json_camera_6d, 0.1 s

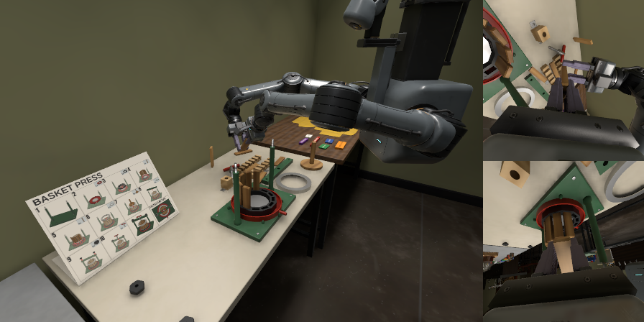R 6 -63 1148, 26 92 -29, 93 -17 32, 29. L 31 -93 1055, -24 35 90, -26 -92 29, 11. Base. Camera 664, -2 -90 -44
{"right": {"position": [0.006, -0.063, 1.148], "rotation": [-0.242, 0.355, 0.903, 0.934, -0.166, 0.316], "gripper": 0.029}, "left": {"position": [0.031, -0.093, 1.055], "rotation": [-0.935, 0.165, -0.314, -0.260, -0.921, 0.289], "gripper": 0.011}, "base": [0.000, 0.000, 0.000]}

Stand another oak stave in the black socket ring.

{"right": {"position": [0.006, -0.064, 1.147], "rotation": [-0.241, 0.357, 0.903, 0.934, -0.166, 0.315], "gripper": 0.046}, "left": {"position": [0.031, -0.093, 1.056], "rotation": [-0.935, 0.165, -0.314, -0.260, -0.922, 0.289], "gripper": 0.000}, "base": [0.000, 0.000, 0.000]}
